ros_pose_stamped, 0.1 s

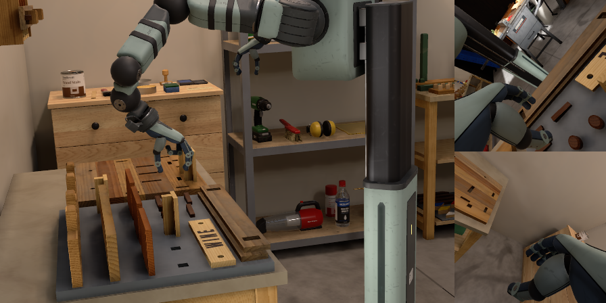R 468 -351 274, 1 0 -100, 98 18 1, 50, tips 13 8 105, 18 71 106, 3 71 105, -10 72 102. L 319 403 140, 0 -1 -100, 77 64 -1, 48, tips 12 -9 105, 20 -70 105, 6 -70 105, -8 -34 55. Base. Camera -515 1731 540, 45 -86 -23, -89 -45 -5
right_pose: {position: {x: 0.4675, y: -0.3507, z: 0.2744}, orientation: {x: 0.642, y: 0.767, z: 0.003, w: 0.001}}
right_gripper: {position: 0.0502}
right_thumb: {thumb_x: 0.0127, thumb_y: 0.0082, thumb_z: 0.1045}
right_index: {index_x: 0.0176, index_y: 0.0710, index_z: 0.1057}
right_middle: {middle_x: 0.0034, middle_y: 0.0710, middle_z: 0.1053}
right_ring: {ring_x: -0.0104, ring_y: 0.0715, ring_z: 0.1022}
left_pose: {position: {x: 0.3191, y: 0.4034, z: 0.1403}, orientation: {x: 0.426, y: 0.905, z: -0.006, w: 0.004}}
left_gripper: {position: 0.0480}
left_thumb: {thumb_x: 0.0125, thumb_y: -0.0090, thumb_z: 0.1045}
left_index: {index_x: 0.0200, index_y: -0.0695, index_z: 0.1053}
left_middle: {middle_x: 0.0055, middle_y: -0.0696, middle_z: 0.1054}
left_ring: {ring_x: -0.0082, ring_y: -0.0340, ring_z: 0.0553}
base: {forward: 0.0000, left: 0.0000, turn_left: 0.000}

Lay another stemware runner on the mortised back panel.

right_pose: {position: {x: 0.4675, y: -0.3508, z: 0.2743}, orientation: {x: 0.642, y: 0.767, z: 0.003, w: 0.002}}
right_thumb: {thumb_x: 0.0128, thumb_y: 0.0081, thumb_z: 0.1045}
right_index: {index_x: 0.0176, index_y: 0.0709, index_z: 0.1057}
right_middle: {middle_x: 0.0034, middle_y: 0.0702, middle_z: 0.1053}
left_pose: {position: {x: 0.2965, y: 0.4507, z: 0.1400}, orientation: {x: 0.427, y: 0.904, z: -0.005, w: 0.003}}
left_gripper: {position: 0.0479}
left_thumb: {thumb_x: 0.0125, thumb_y: -0.0096, thumb_z: 0.1045}
left_index: {index_x: 0.0199, index_y: -0.0693, index_z: 0.1053}
left_middle: {middle_x: 0.0055, middle_y: -0.0694, middle_z: 0.1054}
left_ring: {ring_x: -0.0082, ring_y: -0.0340, ring_z: 0.0554}
base: {forward: 0.0001, left: 0.0000, turn_left: 0.000}
